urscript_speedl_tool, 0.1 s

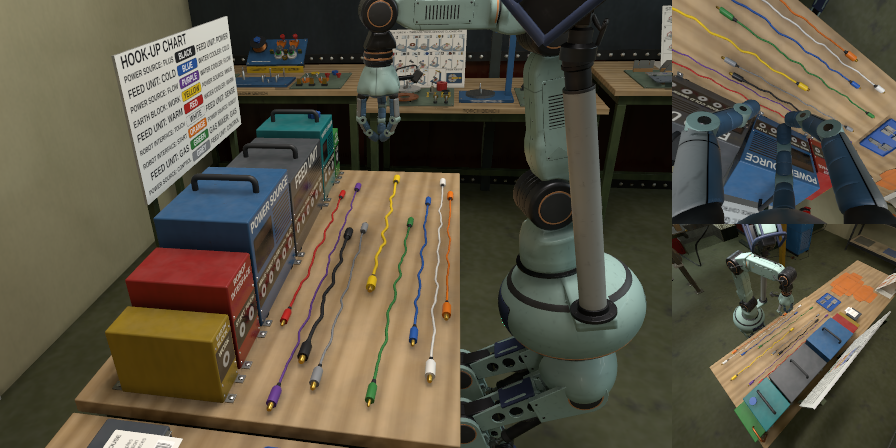R 76 379 1161, 0 100 0, -19 0 -98, 23, tips 0 -39 147, 8 5 147, -8 5 147. Base. Camera 719, -2 46 89, 100 5 0

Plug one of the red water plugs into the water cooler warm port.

speedl(in_tool([-0.001, 0.000, 0.088, 0.00, 0.00, 0.00]), a=5)
rq_move(214)
set_thumb([0.000, 0.000, 0.000])
set_index([0.000, 0.000, 0.000])
set_middle([0.000, 0.000, 0.000])
set_base([0.000, 0.000, 0.00])
